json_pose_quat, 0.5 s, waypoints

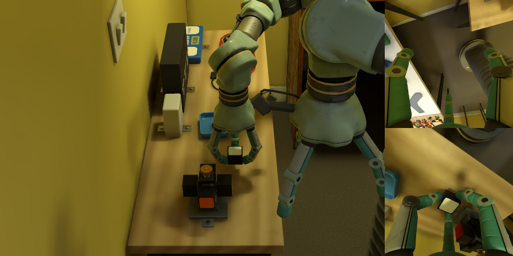R 538 -153 48, 0 0 -100, 28 96 0, 32, tips 0 -22 145, 22 12 146, -22 12 145. L 512 229 305, 0 0 -100, 0 -100 0, 142, tips 0 82 147, 71 -41 147, -71 -41 147. Camera 783 786 862, -13 -79 -60, -97 21 -7
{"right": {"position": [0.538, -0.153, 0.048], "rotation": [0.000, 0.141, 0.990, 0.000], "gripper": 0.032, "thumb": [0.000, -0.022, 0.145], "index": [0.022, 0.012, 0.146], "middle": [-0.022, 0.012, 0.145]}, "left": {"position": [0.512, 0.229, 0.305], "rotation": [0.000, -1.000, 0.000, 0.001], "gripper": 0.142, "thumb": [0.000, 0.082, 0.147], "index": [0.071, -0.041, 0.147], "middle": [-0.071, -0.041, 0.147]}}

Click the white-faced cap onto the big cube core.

{"right": {"position": [0.579, -0.109, 0.119], "rotation": [0.000, 0.136, 0.991, 0.005], "gripper": 0.017, "thumb": [0.000, -0.013, 0.142], "index": [0.008, 0.004, 0.139], "middle": [-0.007, 0.005, 0.139]}, "left": {"position": [0.512, 0.229, 0.306], "rotation": [0.000, -1.000, 0.000, 0.000]}}
